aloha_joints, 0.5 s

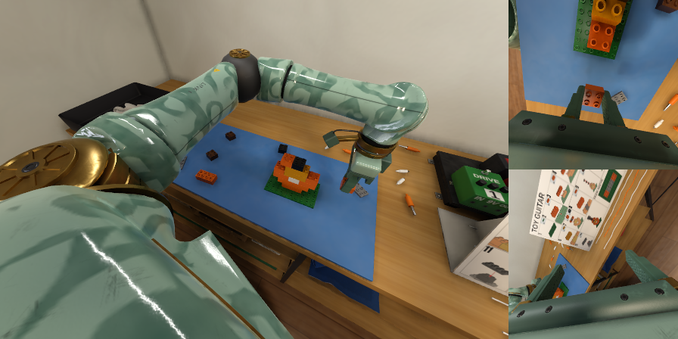R joints 78 117 -38 137 -88 70 -137, 386 -378 298, 64 19 -74, -36 -78 -51, 110. L joints 106 25 -95 94 124 -104 32, 528 87 102, 2 -1 -100, 93 36 1, 31. Torso joints 234. Base. Head 47 49. Camera 165 57 464, 44 48 -76, 74 -68 0
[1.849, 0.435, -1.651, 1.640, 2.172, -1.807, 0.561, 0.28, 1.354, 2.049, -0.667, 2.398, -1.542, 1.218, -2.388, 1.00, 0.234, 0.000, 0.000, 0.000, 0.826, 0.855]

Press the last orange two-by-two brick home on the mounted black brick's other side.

[1.972, 0.731, -1.662, 1.916, 2.305, -1.887, 0.596, 0.19, 1.353, 2.049, -0.667, 2.397, -1.543, 1.218, -2.388, 1.00, 0.234, 0.000, 0.000, 0.000, 0.826, 0.856]
